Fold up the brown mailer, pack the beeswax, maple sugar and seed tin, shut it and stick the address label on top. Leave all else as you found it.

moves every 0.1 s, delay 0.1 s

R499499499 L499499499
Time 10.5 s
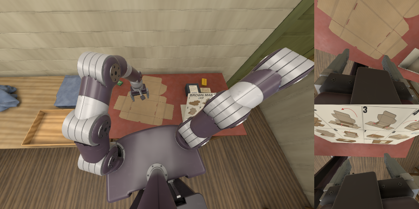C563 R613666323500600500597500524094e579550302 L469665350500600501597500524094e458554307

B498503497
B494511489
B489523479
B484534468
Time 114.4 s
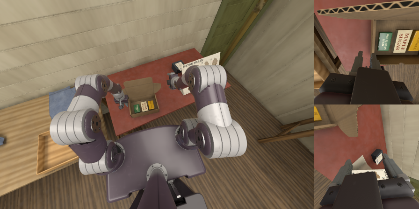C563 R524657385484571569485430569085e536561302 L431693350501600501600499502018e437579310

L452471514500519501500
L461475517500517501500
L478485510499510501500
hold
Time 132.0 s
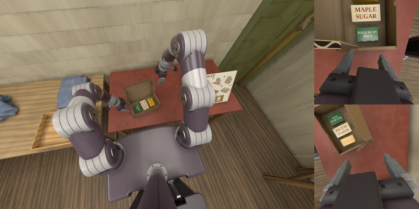C563 R500654392476595519482477596094e525553331 L436707351542590511523501403070e423594313

R444483490508501493500
R441492483508501493500
R440497480508501493500
R445498482507501494500
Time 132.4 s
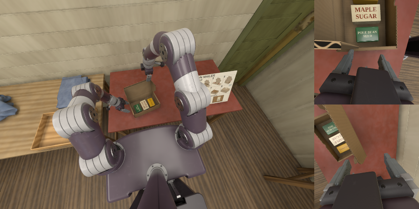C563 R478646390486594530480468592094e512549324 L436707351542590511523501403070e423594313

R465498488505500497500
hold
hold
R502500500
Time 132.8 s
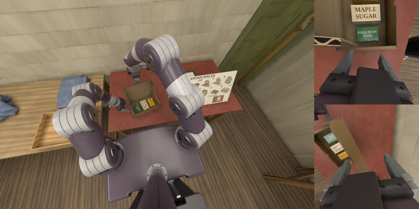C562 R463645385491593537478462590094e503551320 L436707351542590511523501403070e424594313

R504498501499500501476 L499498497499499501500
R521489509495498503500 L488481495500496504500
R540481517491496505500 L478460496502493507524
R552484522489495507500 L478447503503491509500
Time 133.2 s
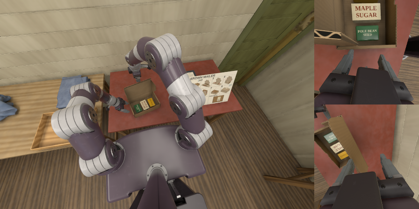C563 R466644387490594534478465591070e506550320 L435704350540591512525502403070e424591311

R556496522488495507500 L483445511503491509500
R555510522488495507500 L487445520504491509500
R550522519488494507500 L489447525504491509500
R542536512489494507500 L489447526503491508500
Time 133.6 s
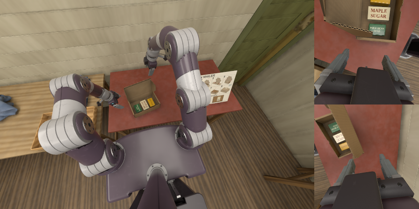C562 R488642396478596516474478594070e519552330 L425682355525594522537512408094e425571305

R534545505489495507500 L490446526503492508500
R522546496492496506500 L493447526503495508500
R513542488494496505500 L498450526502497508500
R509540485495496505500 L506455528501499508500
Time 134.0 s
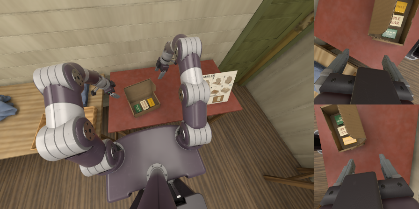C563 R503659399468595499468491594070e529566342 L422660366511595529545521413094e430557300

R508540485495496505500 L516462529501500508500
R506540485496496505500 L531477529502500508500
R504540483496496505500 L543491527502499509500
R500540481495496506500 L549498525502499508500
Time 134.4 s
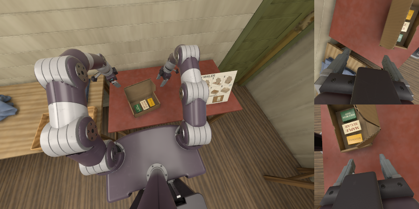C563 R506677393461591489463495593070e532577348 L429645378500595531543528414094e438553302

R497538480495496506500 L550499523502500508500
R494537479495496505500 L549500522502500508500
R492534480496497505500 L545500521502499507500
R494521486497498503500 L528501513502499504500
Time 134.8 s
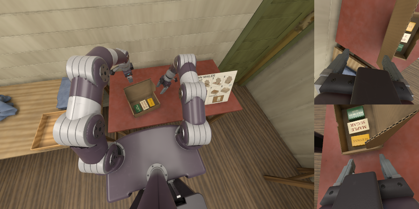C563 R505694385455587480457499590070e533590352 L449645388487594533540535415094e451558308

R497507494 L510500504
hold
hold
hold
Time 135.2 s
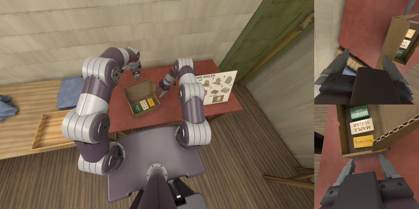C563 R503700381453585476456500590070e532596352 L457645392484593534539538416094e456561310

hold
R500499500
L498499499
R499499499
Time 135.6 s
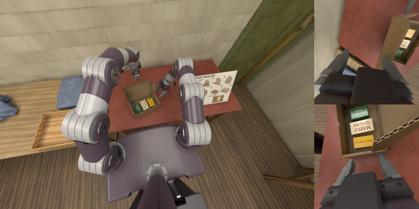C563 R503699382453585476456500590070e533596352 L457645392484593534539538416094e456561311

hold
hold
hold
R492506490500501500500 L500501498
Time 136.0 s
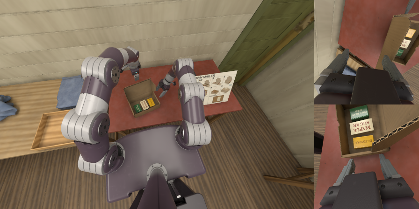C563 R503699382453585476456500590070e533596352 L457645392484593534539538416094e456561311

R485513482 L501503497
R485514484500501500500 L501504496
R490512491 L500503495
R495510496 L500503496
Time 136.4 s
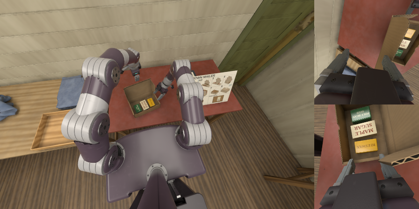C563 R498705377452585477457501590070e529598352 L457647391484593534539538416094e456561311

R498508498 L502504494
L508510481499500500500
L514516469498500499500
L517521464496500498500
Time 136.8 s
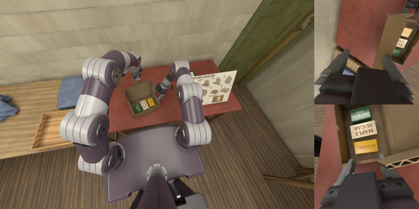C562 R497706377452585477457500590069e529599353 L459650387484593534539537416094e457561310

L517525463495500498500
L516528465494500498500
L514529468494500497500
L513530472494500497500
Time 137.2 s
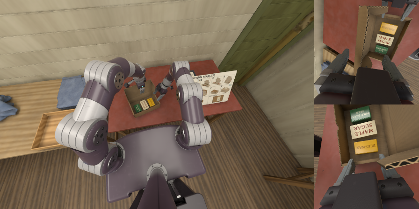C562 R497706378452585477457500590069e529599353 L467661372487595528540531414094e460560306

L510529476495500497500
L506521484
hold
hold
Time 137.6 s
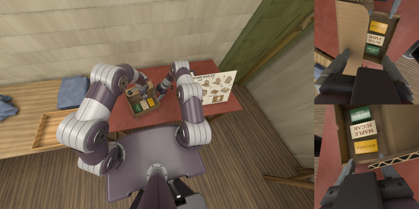C562 R497706378452585477457500590069e529599353 L470670364489597524541526413094e462563306

hold
L498482501500500501462
L496461505501500501500
L495449509503500501500
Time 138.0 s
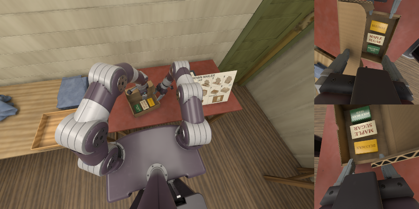C562 R497706377452584477457500590069e529599353 L470665365488596525541527413077e462562305

L493450513503500502500
L487458525503500502500
L481471537
L479490542501499501500
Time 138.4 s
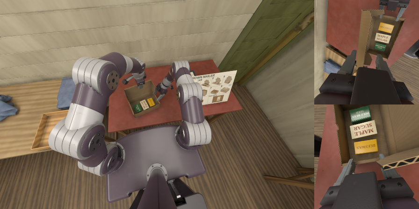C562 R497706378452585477457500590069e529599353 L466646373487595529540532414056e459553301

L481507538
L489519521498500499500
L498526503495500497500
L503528492491500495500
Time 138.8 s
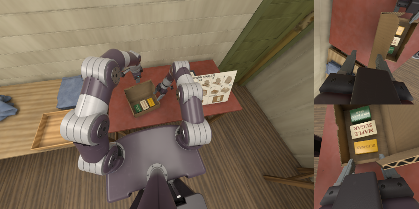C563 R497706377452585477457500590069e529599353 L460651384487596526541529413056e457560310

L505529489487500493500
L504529491486500493500
L501528495487500494500
L500526496491500495500
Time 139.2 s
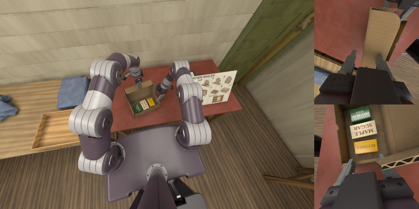C562 R497706378452585477457500590069e529599353 L462662381496600508543509410056e456568317

L501523494494500497500
L506516485
L510509475
L513508470
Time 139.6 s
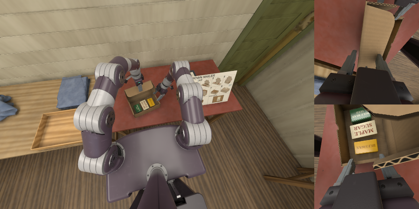C563 R498706377452585477457500590069e529599353 L464670377500600500543500410056e455574321

L514511469
L514515470500501500500
L513517473500501500500
R498504501504500502500 L509513482
